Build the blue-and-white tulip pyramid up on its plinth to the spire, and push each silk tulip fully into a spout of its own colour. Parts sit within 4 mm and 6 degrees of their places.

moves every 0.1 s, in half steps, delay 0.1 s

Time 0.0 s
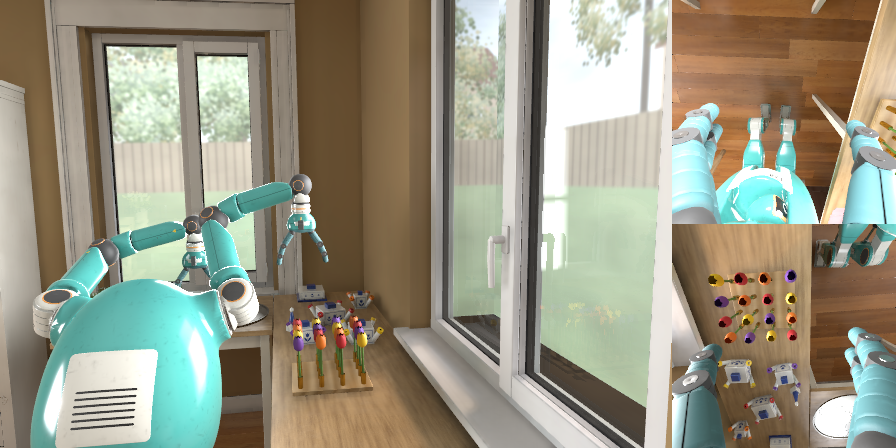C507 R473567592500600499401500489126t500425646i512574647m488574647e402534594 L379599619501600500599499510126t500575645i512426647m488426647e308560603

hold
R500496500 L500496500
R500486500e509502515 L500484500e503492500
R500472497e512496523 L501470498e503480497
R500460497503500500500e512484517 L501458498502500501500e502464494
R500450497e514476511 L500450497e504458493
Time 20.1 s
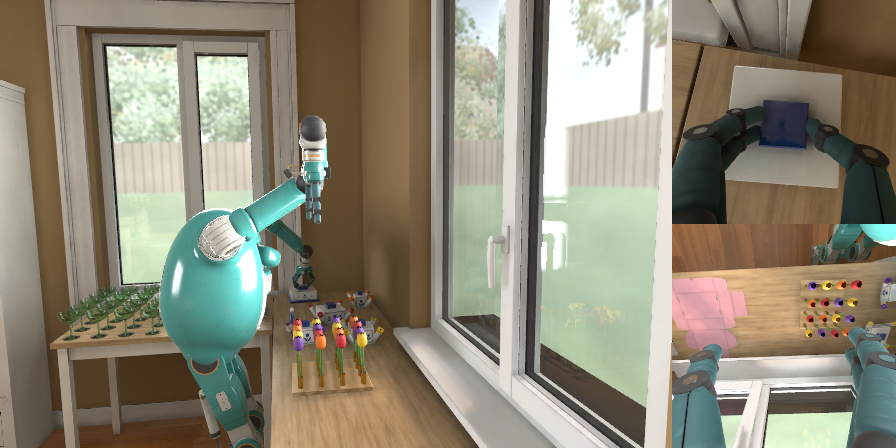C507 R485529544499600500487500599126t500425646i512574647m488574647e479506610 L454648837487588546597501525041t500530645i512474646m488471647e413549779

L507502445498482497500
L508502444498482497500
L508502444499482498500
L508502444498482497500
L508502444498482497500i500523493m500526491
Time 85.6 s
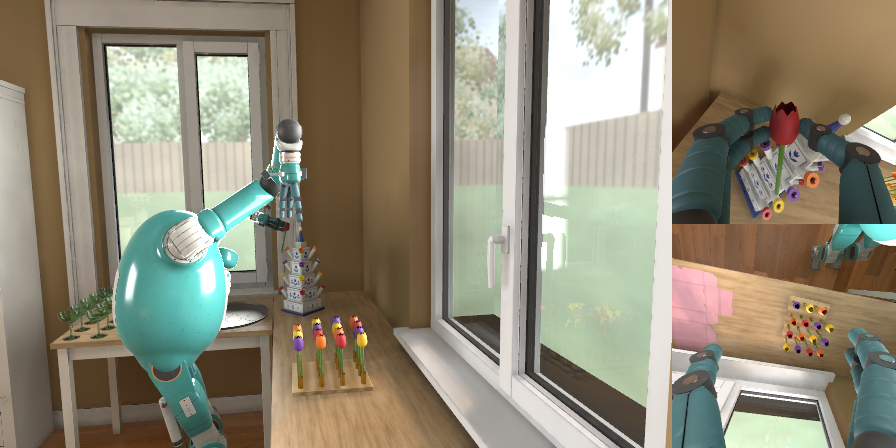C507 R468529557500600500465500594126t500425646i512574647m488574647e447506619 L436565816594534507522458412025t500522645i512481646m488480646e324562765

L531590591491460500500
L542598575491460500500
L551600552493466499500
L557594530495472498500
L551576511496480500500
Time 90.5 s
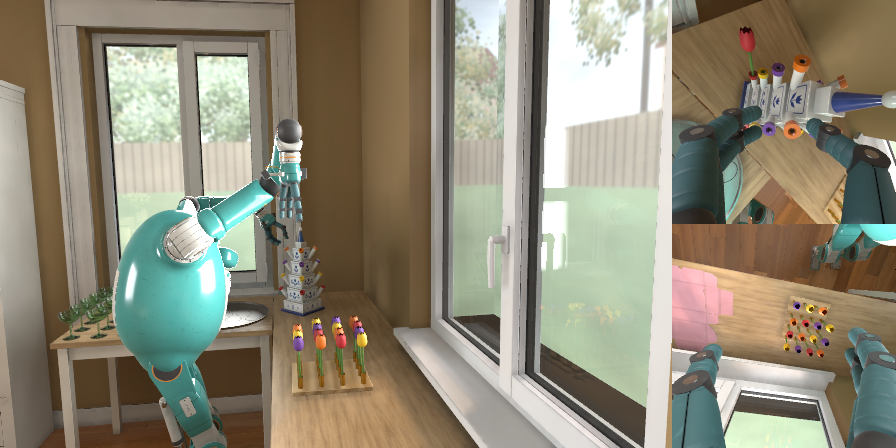C507 R468529556500600500465500594126t500425646i512574647m488574647e447506619 L432576791556582506574453451046t500532645i512469647m488469646e329532764

L504450415476504530500
L506450405475504533500
L512452392474504535500
L513456381475504537500e605500500
L513462376477506536500e592474490
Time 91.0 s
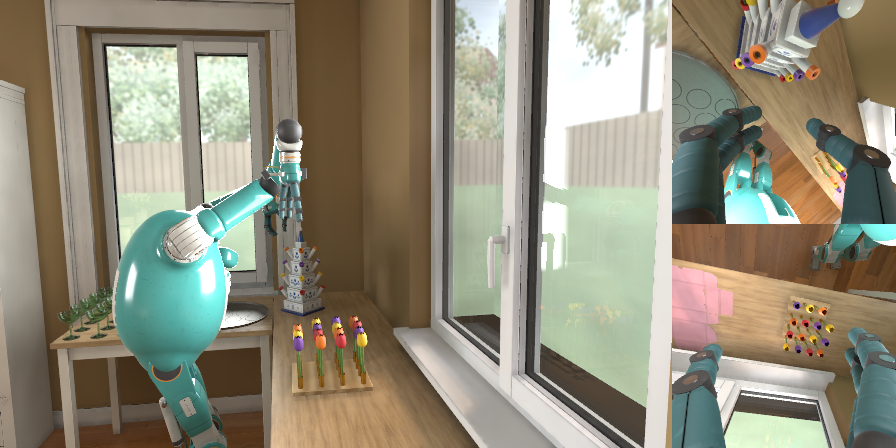C507 R468529557500600499465500594126t500425646i512574647m488574647e447506619 L433563765530594485584466457046t500532645i512469647m488469646e349541768

L515470375478506534500e579460485
L517476375478504534500e572456479
L518490372480502533500e573464477
L519494374482502530500e571478473
L519506374483502527500e576498473
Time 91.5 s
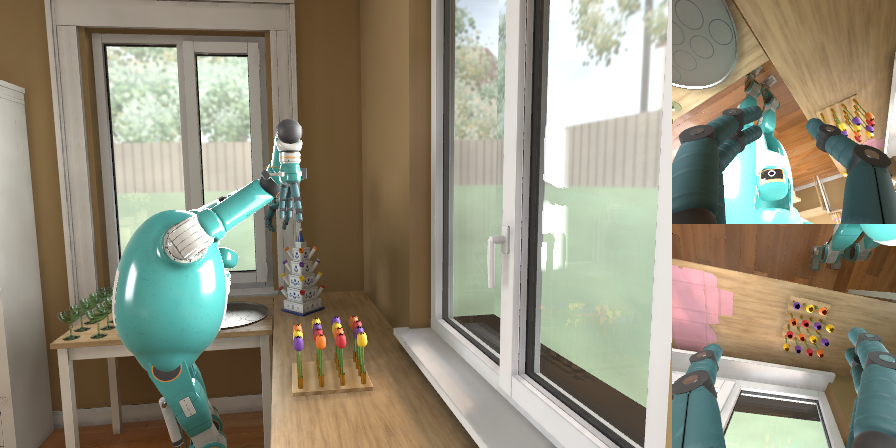C507 R468529557500600499465500594126t500425646i512574647m488574647e447506619 L436556730498594465590487459046t500532645i512469647m488469646e371531764

L519512374486502522500
L519522374490502517500
L519522374493502510500
L517530375
L515536375
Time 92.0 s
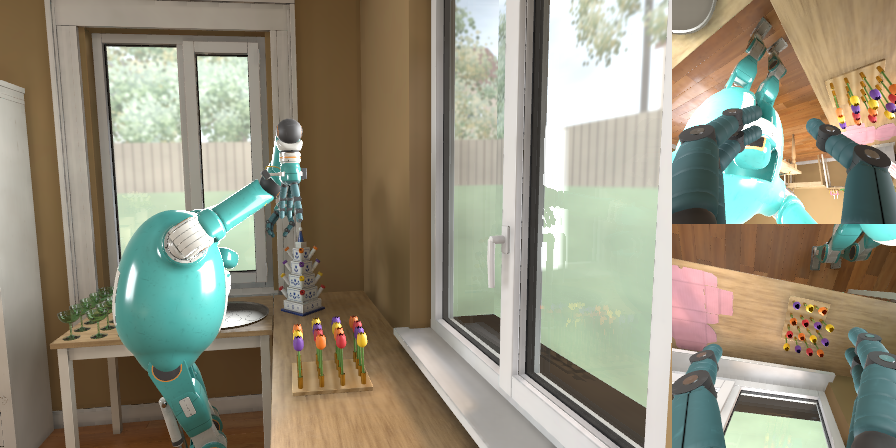C507 R468529557500600499465500594126t500425646i512574647m488574647e447506619 L441559695479587455591500458046t500532645i512469647m488469646e392533755

L516540377
L517544379
L515546380
L513546381
L512542383e554508430
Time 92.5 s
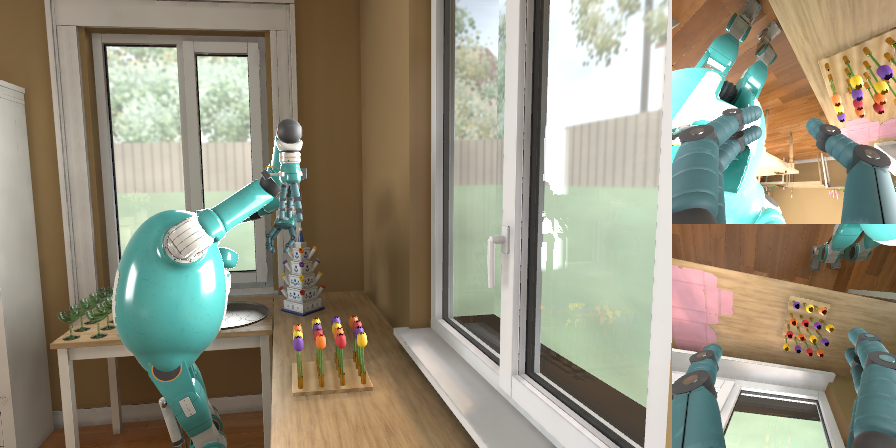C507 R468529557500600499465500594126t500425646i512574647m488574647e447506619 L445571661479587455591500458046t500532645i512469647m488469646e409537741

L511536390
L507524407
L502512431
L501502458
hold
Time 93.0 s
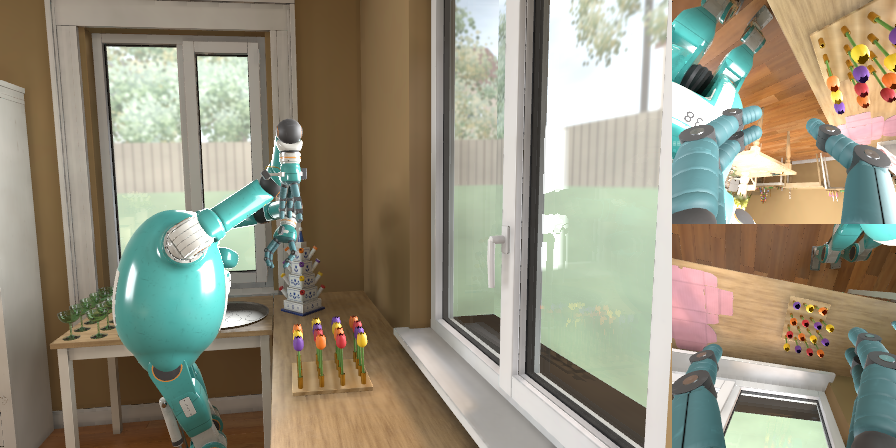C507 R468529556500600499465500594126t500425646i512574647m488574647e447506619 L447579634479587455591500458046t500532645i512469647m488469646e422539723

L501500497
hold
hold
B504500497
B515500487
